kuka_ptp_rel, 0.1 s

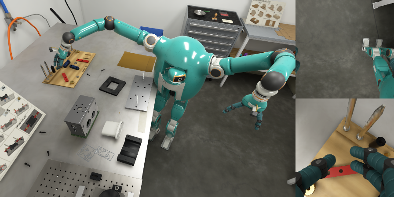R joints 62 103 -65 71 -89 54 -69, 464 -737 1031, 41 -35 -84, -53 -84 10, 20, tips 0 -22 145, 12 15 146, -12 15 146. L joints 4 129 17 94 -51 95 -75, 352 435 1193, 1 0 -100, 0 -100 0, 126, tips 0 75 145, 12 -74 147, -12 -74 147. Torso joints 481. Base. Camera 984 243 1804, -60 -29 -75, -51 86 8

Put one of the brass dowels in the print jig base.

R: PTP_REL {A1 -0.83, A2 -0.31, A3 -0.19, A4 -2.66, A5 1.67, A6 0.24, A7 -4.35}
R: GRIP(11.4)
R: SET_thumb({thumb_x 0.0, thumb_y 1.0, thumb_z 0.3})
R: SET_index({index_x 0.0, index_y 1.7, index_z 0.4})
R: SET_middle({middle_x 0.0, middle_y 1.7, middle_z 0.4})
